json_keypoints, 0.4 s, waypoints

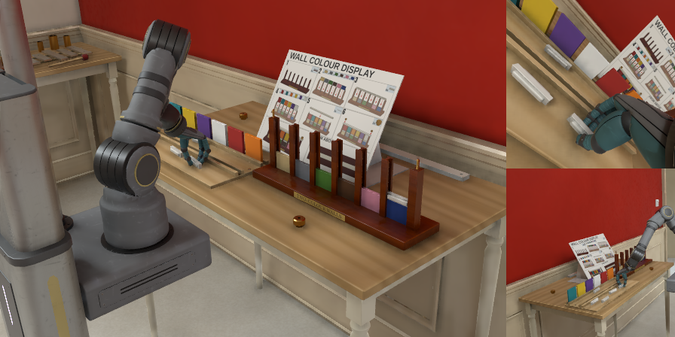R 401 297 804, 0 0 -100, 99 -14 0, 14, tips 13 25 105, 18 52 105, 3 52 105. Base. Camera -419 -1017 1461, 56 72 -41, 78 -63 -5
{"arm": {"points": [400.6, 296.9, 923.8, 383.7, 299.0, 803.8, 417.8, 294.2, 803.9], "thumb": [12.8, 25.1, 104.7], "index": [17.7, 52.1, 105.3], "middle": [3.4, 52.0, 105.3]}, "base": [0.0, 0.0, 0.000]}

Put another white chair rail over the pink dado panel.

{"arm": {"points": [401.5, 296.3, 929.1, 391.2, 297.6, 809.1, 411.0, 294.9, 809.0], "thumb": [15.0, 50.4, 95.4], "index": [16.8, 39.3, 100.0], "middle": [3.3, 42.8, 102.2]}, "base": [0.0, -0.2, 0.000]}
